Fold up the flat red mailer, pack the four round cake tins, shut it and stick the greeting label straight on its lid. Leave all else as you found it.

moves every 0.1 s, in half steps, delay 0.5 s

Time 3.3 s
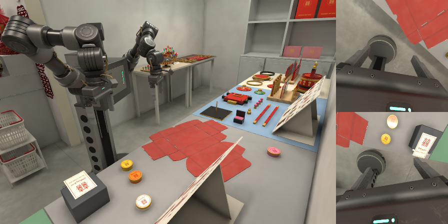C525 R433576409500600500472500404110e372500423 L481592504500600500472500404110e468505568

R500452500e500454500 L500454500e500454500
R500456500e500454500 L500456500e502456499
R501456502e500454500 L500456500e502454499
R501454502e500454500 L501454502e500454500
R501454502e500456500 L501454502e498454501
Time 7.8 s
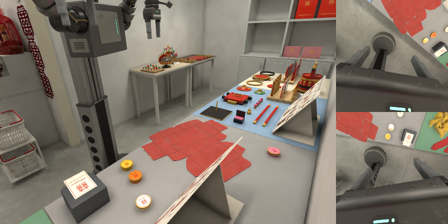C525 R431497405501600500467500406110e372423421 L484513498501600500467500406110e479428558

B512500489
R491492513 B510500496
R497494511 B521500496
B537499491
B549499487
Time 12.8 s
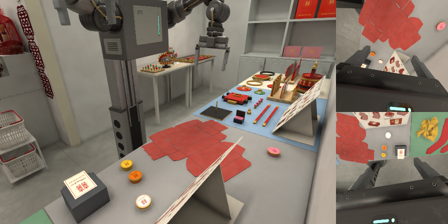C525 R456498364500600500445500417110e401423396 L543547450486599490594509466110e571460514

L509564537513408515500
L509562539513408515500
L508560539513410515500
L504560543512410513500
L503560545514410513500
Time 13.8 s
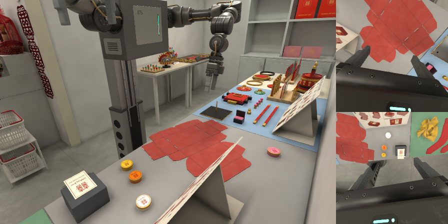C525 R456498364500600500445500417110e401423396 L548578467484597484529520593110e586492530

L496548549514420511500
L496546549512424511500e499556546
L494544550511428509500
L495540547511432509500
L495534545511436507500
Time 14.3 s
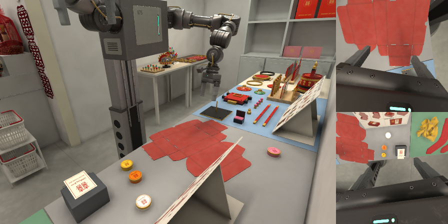C525 R456498364500600500445500417110e401423396 L548592479485597484456508589110e588507541

L494534543511436507500
L492530542510440505500
L493528540508446506500e492534536
L494524537508450506500e492532536
L494522535506456505500
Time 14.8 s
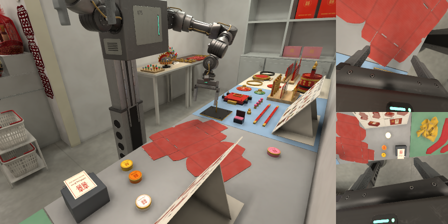C525 R456498364500600500445500417110e401423396 L547603491487598484411495545110e588519551

L495520533506460505500
L494518529505464503500
L495514524505468503500
L496512520504472501500
L497510518504478501500
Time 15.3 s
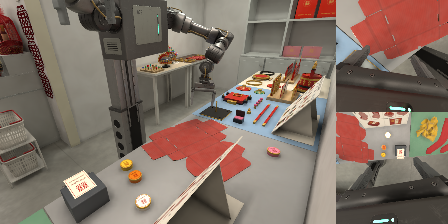C525 R456498364500600500445500417110e401423396 L545610501489598486401488497110e586526560

L498506513502484501500
L498504509501490502500
L500502506501494502500
L499502504
hold
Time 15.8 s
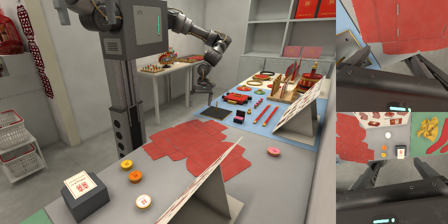C525 R456498364500600500445500417110e401423396 L544614507491599487406487469110e585530564

hold
hold
R498500501
R495506497500502500500
R485514492501504498500
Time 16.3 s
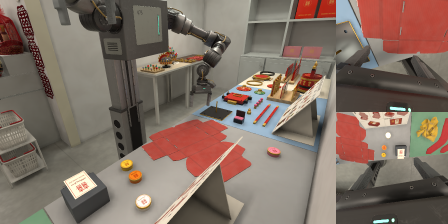C525 R456498364500600500445500417110e401423396 L544615509491599487408486462110e584530566

R474526483501508496500
R462538476501510496500
R453552474503512495500e456540484
R448568474505514494500e448552480
R446586479507514494500e443568475
R449602484507514494500e441582471 L500500500
R453618491508514493500
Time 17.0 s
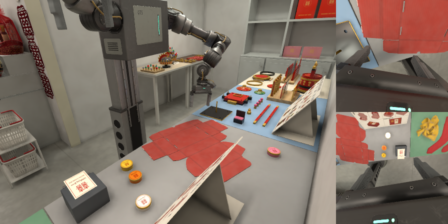C525 R452501362502600501442502419110e396427394 L544615509490599487408486463110e584530566

R463634503511512495500
R476650518511510495500e459620466
R495658533512506497500e473632464
R515664550513502496500e489642464
R534666565514498498500e510644464
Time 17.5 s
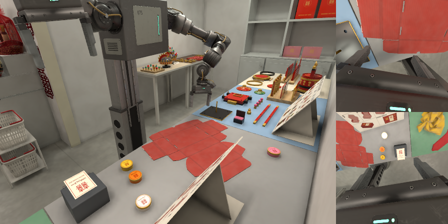C525 R439522356508600505433509427110e382445387 L544615509491599487408486463110e585530566

R553658580514492498500e529642464
R568650595512486499500e545640468
R581634605510482497500e565630472
R591618611505476496500e582618476
R594604620503472497500e597614482
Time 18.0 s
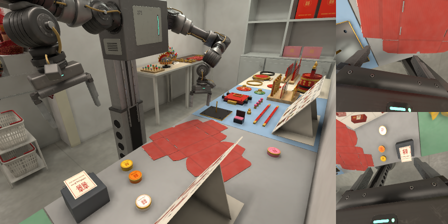C525 R437561364512598516429520432110e377479378 L544615509491599487408486463110e585530566

R591586619499470498500e607600487
R588568614497468497500e614580491
R582554607494466495500e617562495
R573540597492466494500e617548501
R562530584489468493500e610534505
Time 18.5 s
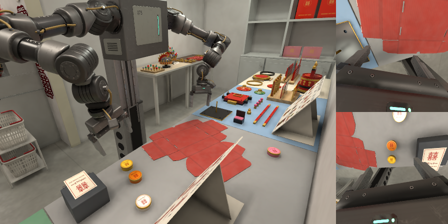C525 R456596389511596526441527424110e395511372 L544615509491599487408486462110e585530566

R555522573488468493500e604524507
R545516562488470493500e599516510
R538510549488474493500e584508510
R530508539488478493500e572504510
R524504531490482495500e559500510
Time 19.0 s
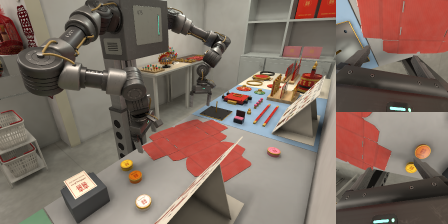C525 R477611415507597524466525410110e424527371 L544615509491599487408486462110e584530566

R517502522493486496500e543498506
R510500514495490497500e529498506
R506500507e518498503
hold
hold
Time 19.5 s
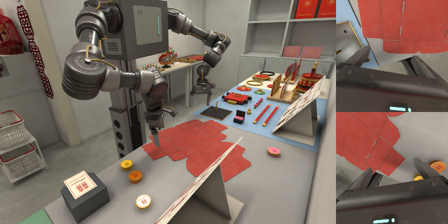C525 R487615429508599515489516402110e445529374 L544615509491599487408486462110e584530566

hold
R484518511498504501500 L518522497503506497500
R468536524496508501500 L539546492505514494500
R452554535495512504500 L557566489507520494500
R445560539495514504500 L567574486507524494500
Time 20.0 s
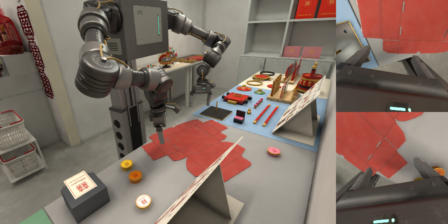C525 R489615431509599513495513401110e449529375 L544615509491599487408486462110e584530566

R440566543495514504500 L567578488507526494500
R440566543494514502500 L563574488507524494500
R443562540494512502500 L548562492505518494500
R452554535495512504500e484544530 L529548493503512495500
R468544524497508503500 L514534498
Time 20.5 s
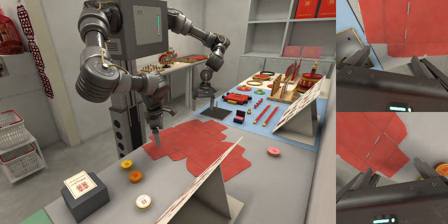C525 R482622436508599510489511401110e447537379 L552624507493599492405490471110e583534563

R481536514 L508524500
R492526507 L504518501
R497518503 L500514500
R498514501
R500512500
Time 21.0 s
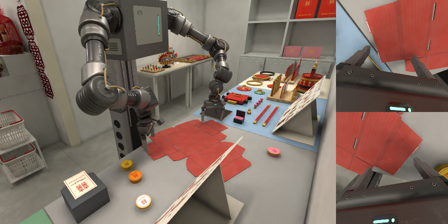C525 R469638446506600504478506403110e441550386 L564640505495600497401495487110e580539558

R500508500
R500508500500500500500
hold
hold
hold
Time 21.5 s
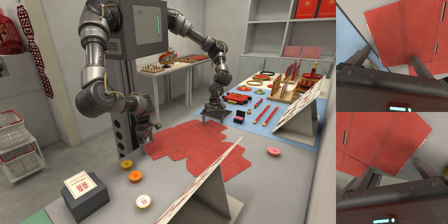C525 R467643447506600504477505403110e439552388 L565643505497600497401497487110e579540557

R513506509 L485504492
R523506514 L477504484
R525504515 L475504485
hold
R516502504 L489502499499500504500
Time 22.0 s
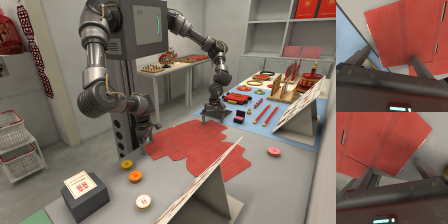C525 R467644447505600501477503403110e440553388 L565643505497600497401497487110e579540557

R518500497 L486500502499496504500
R523502487505498496500 L479500508499492504500
R528502473 L474500512499488504500
R535502463503494497500e500476477 L467500516499484504500e499506519
R536500460505492496500e504474478 L463500517499480504500e498508521
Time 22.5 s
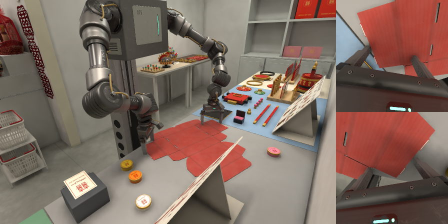C525 R469644448504600501476502403110e443554390 L563644503498600498401498486110e578541555

R541500456503492497500 L458500519499476502500e495512524
R545502455503492497500 L453500518497476503500
R546502457503490497500 L453500518497476505500
R547502461 L454502514497478505500
R544500466503492495500 L457502511499482502500
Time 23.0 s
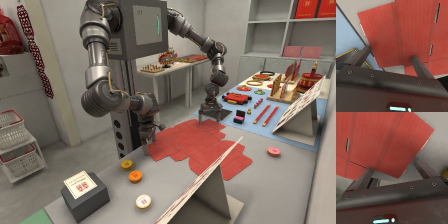C525 R472643443503600502476503403110e444550387 L558643507498600497403497476110e577542559

R538500474 L462500507499486502500
R527500486503494497500 L470500503499490504500
R519500494 L477500499499494504500
R515498500497494503500 L484498496506496498500
R511496503488496510500 L490496495514500492500
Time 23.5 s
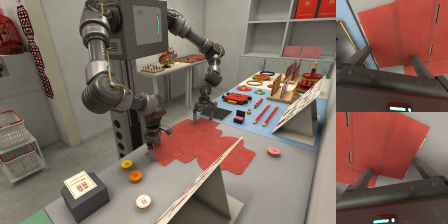C525 R480643433502600502479503402110e447546384 L549643513499600496410497457110e575546565

R510492505483496513500 L493492492519502488500
R509488508484496511500 L492488488516502489500e494494424
R515470514499496498500 L489470483498504501500e513478473
R518450520518496484500 L484450475479504513500
R522442531532496476500 L478442469467504522500
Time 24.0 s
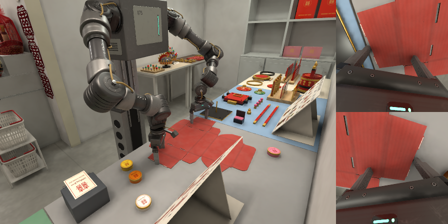C525 R484643429500600500481500402110e452545386 L545643515501600500414501449110e574548561

R525448536534496473500 L473448464464504525500
R529460541531498478500e453480474 L469462459469504522500
R532472545527496484500 L468474455475502520500
R533484549525496486500 L465484452478502519500
R536494550525496486500 L464494450480504518500
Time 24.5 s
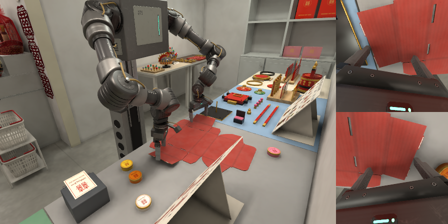C525 R486636430499600499481498402110e452542383 L544636513501600502414502449110e577543560

R536504552525496486500 L462504449481504520500
R530512543528496488500 L468512455480504523500
R500514500528498490500 L500514500480504523500
R464512448527498492500 L536512552482502522500
R440512418524500491500 L558510583483500520500e498464642
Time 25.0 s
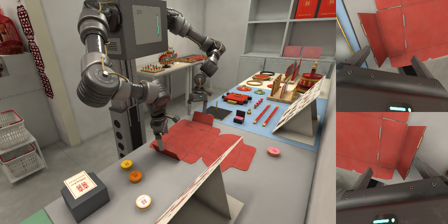C525 R491626438514598515483518403110e446539380 L538626505491598481415482450110e578541568

R439494420520498490500 L555492586484500515500
R442476461507496496500 L517474566495504504500
R453462512491490505500 L474462539509510495500
R456466555481486514500e537498497 L435466521519514488500
R454486576476482518500e576522509 L413486517524518482500
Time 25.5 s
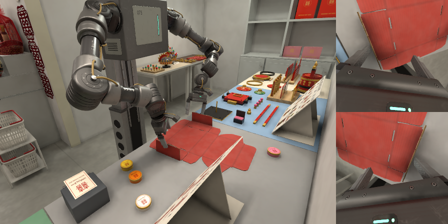C525 R491627438523592532487535407110e428537376 L538627505478592467417465456110e577541586

R453508589474480518500 L400508515525520480500
R456526592472480519500 L400528509525520480500e488554347
R473552577472488519500 L419552501525512480500e475554336
R491570555473498516500 L445570491525504480500e456554352
R501572533479502513500 L470570490518500484500e453546403
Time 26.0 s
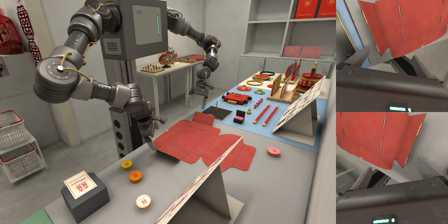C525 R478620437519593531492533406110e426533374 L535620518477593472414467461110e578537588

R501556516487502506500 L485556492512498490500
R500532506494500502500 L494532500
R499512502498500501500 L496512501
hold
hold
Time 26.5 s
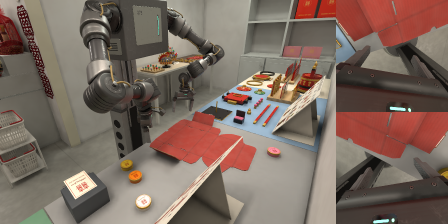C525 R471631455502599510498510401110e454550390 L516631519491599495407490465110e571550555

hold
hold
R501512502 L502512499
R502526501 L504526499
R502528501 L504528501
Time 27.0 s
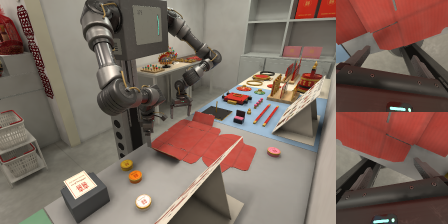C525 R471637456500600506498506400110e455553393 L514637518494600498407494464110e569553553

R502520499 L502520499
R500516500 L502516499
R500512500 L500512500
R500508500 L498508501
R502504501 L498504499
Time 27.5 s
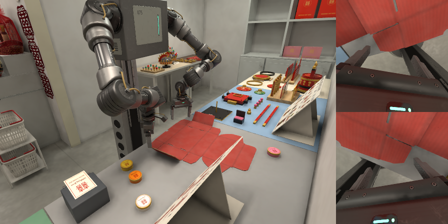C525 R471640456500600506498506400110e453554394 L515640518494600498407494464110e568554555

R510504512 L490502488
R517502522 L483502478
R518502524 L484502480
R508502514502498501500
R503500510495498506500 L494500493505502496500
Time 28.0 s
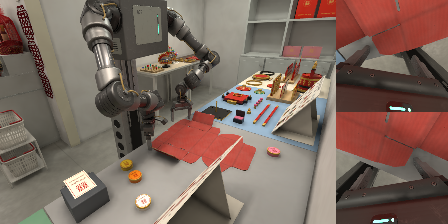C525 R471643456500600506498506400110e452555394 L516643518495600498407495464110e567555556

R503496512489498512500e572498539 L492496494514504492500e483494422
R505490511484498515500e601490553 L491490492521504487500e478484390
R509482510483496513500e603480553 L493482490517504489500e479476394
R512466513502496499500e548474509 L491466484500504500500e506474457
R514448521522496483500e484472453 L486450479479504514500e540472528
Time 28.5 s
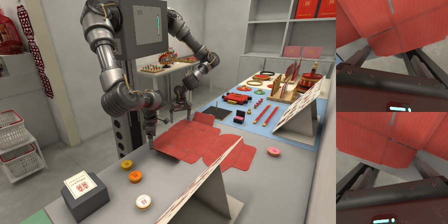C525 R473643458499600503497503400110e458557399 L514643516496600499407496463110e564556551

R519442528534498475500e438474424 L480444475466502525500e555474573
R517450528536498475500 L478450475462502528500
R506478513539498476500 L488476489462502528500
R491506492539498476500 L503504510464502527500
R480526475538500474500 L516528527464500527500
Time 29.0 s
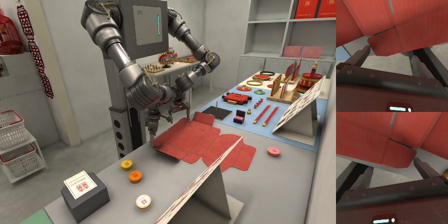C525 R474639459491599494496494400110e473552404 L513639515503599510407507464110e564551535

R479530471536500473500 L519530530464500527500
R494518485532500474500 L512518511465500523500
R514496511527500478496 L495496485470500517496
R530466531517500487500 L481466464483500511500
R534446538507502494474 L474446455493500506474
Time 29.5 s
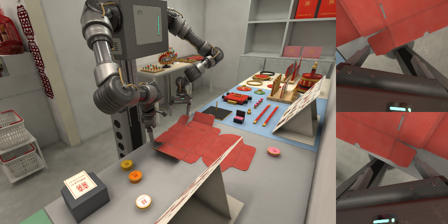C525 R474633460511597522498523403110e438549385 L513633515483597482409478466110e572549572

R539450541e549504502 L475450449e514500450
R540472536500500500469 L478472448498500501470e510506441
R541494534 L481496451
R538514530500500500470 L484514455500500500470
R537532527 L488530458
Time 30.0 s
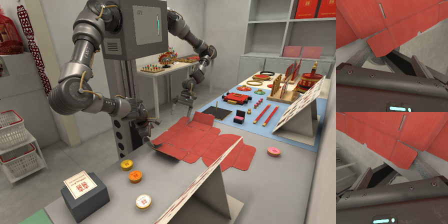C525 R475632461526587542503543410100e424547383 L512632513469587461414457473099e570548587

R532542522500500500488 L491540461500500500488
R524544518 L491544471
R517542516 L491542478
R511530509 L492532488
R507514504 L498516492
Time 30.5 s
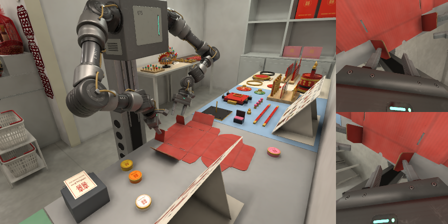C525 R485629469527587542503543410041e436552387 L507629501469587461414457473041e570552574

R506482500495504506500 L502482493507494496500
R511452495489510512500 L510450491514490492500e521476450
R522426483482514516500e587462491 L525426484521486487500e534456419
R532420466478518519514e619446494 L543420483525482486514e540440394
R543434439477518519500 L571434479525482486500
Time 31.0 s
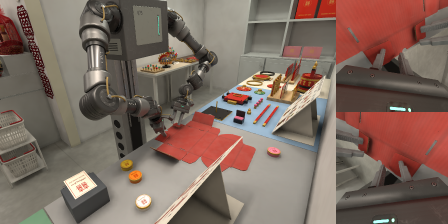C525 R490638473526587542503543410036e440557392 L505638495469587461414457473036e566557569

R551458418478518519537 L594456479525482486537
R554476409478516519500 L604476480525484486500
R556486406480516518540 L606484479523484487540
R555494404482514518530 L609494480522484489530
R551504404484514515530 L608504483520486490530
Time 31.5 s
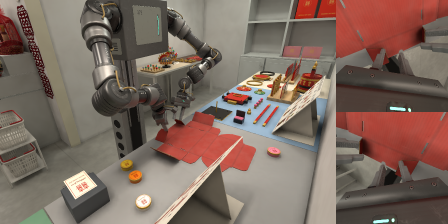C525 R494625469520594529489532406036e460547390 L511624492480594471415469458036e573547551

R549518406487512512500e519470494 L606518485516488491500e509470481
R543532412490510509500e510484497 L599532488510490493500e505482490
R535552427493506504500e501504502 L581552491507494496500
R523568445496504501500e497522511 L560568497503496497500
R512566469498502501500 L533564499501498498500
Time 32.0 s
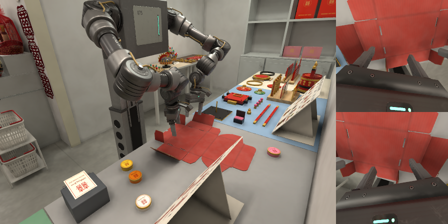C525 R508620446508599511473513405102e472535388 L537620487492599488420487442102e579534541

R504552486 L515552500
R501530498 L502530499
hold
R500500500 L500500500
hold
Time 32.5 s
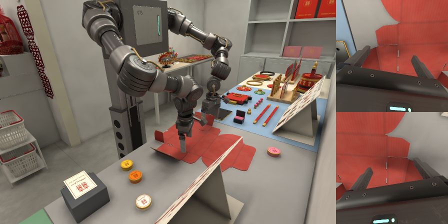C525 R517632428503600505466505406110e473536390 L557632485497600496423495436110e577535539

hold
R497514503 L498514501
R495526504500502500500 L496528501
R495528504 L494530502
R498520501 L498520501500502500500
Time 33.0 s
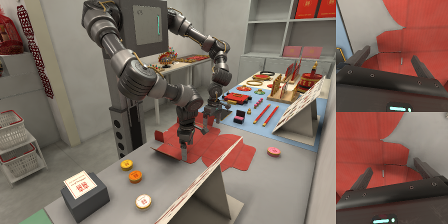C525 R517637427503600504466505406110e473538391 L558637484497600496423495436110e576537539

R498516501 L500514500
R498514501 L501512502
L500508500
R501504502 L498504499
R508504512 L490504488
